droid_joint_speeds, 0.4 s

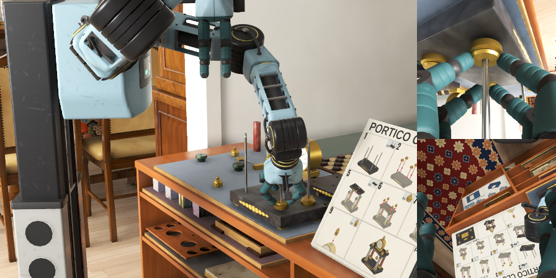R joints 128 73 -84 136 130 -109 -19, 268 -232 424, 0 0 -100, 0 100 0, 112, tips 19 -66 131, 19 66 131, -19 66 131, -19 -66 131. L joints 80 -9 -118 67 -96 100 -100, 409 44 85, -1 62 -78, -100 0 1, 21, tips 18 18 131, 19 -20 131, -19 -9 128, -19 10 129. Torso joints 752. Base. Camera 276 -1463 603, -2 97 -25, 100 1 -2

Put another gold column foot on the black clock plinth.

[0.00, 0.00, 0.00, 0.00, 0.00, 0.00, 0.00, 0.00, 0.000, 0.000, 0.000, 0.000, 0.000, 0.000, 0.000, 0.000, 0.000, 0.000, 0.000, 0.000, -0.01, 0.00, -0.01, -0.01, -0.01, -0.01, 0.00, 0.94, 0.000, 0.000, 0.000, 0.000, 0.000, 0.000, 0.000, 0.000, 0.000, 0.000, 0.000, 0.000, 0.000, 0.000, 0.000, 0.000]
